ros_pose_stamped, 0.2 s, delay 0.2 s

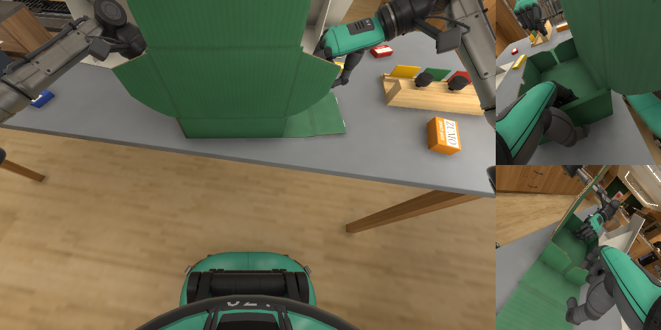R 556 -161 98, 3 23 -97, -3 97 23, 37, tips 15 11 112, 15 82 113, 7 44 74, -10 40 66, -21 39 60. L 531 150 27, -32 -7 -95, -3 100 -6, 27, tips 16 -25 124, 20 -67 126, 4 -66 125, -12 -68 121, -28 -66 110. Base. Head 0 47. Camera 190 0 394, 46 0 -89, 0 -100 0
right_pose: {position: {x: 0.5563, y: -0.1607, z: 0.0980}, orientation: {x: -0.012, y: 0.993, z: 0.114, w: 0.017}}
right_gripper: {position: 0.0370}
right_thumb: {thumb_x: 0.0151, thumb_y: 0.0109, thumb_z: 0.1124}
right_index: {index_x: 0.0152, index_y: 0.0822, index_z: 0.1134}
right_middle: {middle_x: 0.0066, middle_y: 0.0437, middle_z: 0.0737}
right_ring: {ring_x: -0.0098, ring_y: 0.0399, ring_z: 0.0659}
right_little: {little_x: -0.0210, little_y: 0.0389, little_z: 0.0599}
left_pose: {position: {x: 0.5308, y: 0.1498, z: 0.0270}, orientation: {x: 0.010, y: -0.986, z: 0.031, w: 0.161}}
left_gripper: {position: 0.0266}
left_thumb: {thumb_x: 0.0158, thumb_y: -0.0252, thumb_z: 0.1241}
left_index: {index_x: 0.0203, index_y: -0.0674, index_z: 0.1261}
left_middle: {middle_x: 0.0036, middle_y: -0.0661, middle_z: 0.1246}
left_ring: {ring_x: -0.0120, ring_y: -0.0676, ring_z: 0.1211}
left_little: {little_x: -0.0281, little_y: -0.0663, little_z: 0.1097}
base: {forward: 0.0000, left: 0.0000, turn_left: 0.000}
head: {pan: 0.001, tilt: 0.819}

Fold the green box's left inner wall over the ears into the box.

right_pose: {position: {x: 0.5452, y: -0.1990, z: 0.0887}, orientation: {x: -0.008, y: 0.995, z: 0.096, w: 0.006}}
right_gripper: {position: 0.0371}
right_thumb: {thumb_x: 0.0151, thumb_y: 0.0110, thumb_z: 0.1124}
right_index: {index_x: 0.0151, index_y: 0.0825, index_z: 0.1142}
right_middle: {middle_x: 0.0066, middle_y: 0.0438, middle_z: 0.0735}
right_ring: {ring_x: -0.0099, ring_y: 0.0398, ring_z: 0.0657}
right_little: {little_x: -0.0214, little_y: 0.0386, little_z: 0.0595}
left_pose: {position: {x: 0.5295, y: 0.1458, z: 0.0265}, orientation: {x: 0.025, y: -0.987, z: -0.012, w: 0.159}}
left_gripper: {position: 0.0739}
left_thumb: {thumb_x: 0.0152, thumb_y: -0.0021, thumb_z: 0.1242}
left_index: {index_x: 0.0209, index_y: -0.0910, index_z: 0.1254}
left_middle: {middle_x: 0.0036, middle_y: -0.0914, middle_z: 0.1252}
left_ring: {ring_x: -0.0120, ring_y: -0.0916, ring_z: 0.1217}
left_little: {little_x: -0.0267, little_y: -0.0903, little_z: 0.1089}
base: {forward: -0.0001, left: 0.0000, turn_left: 0.000}
head: {pan: 0.003, tilt: 0.818}
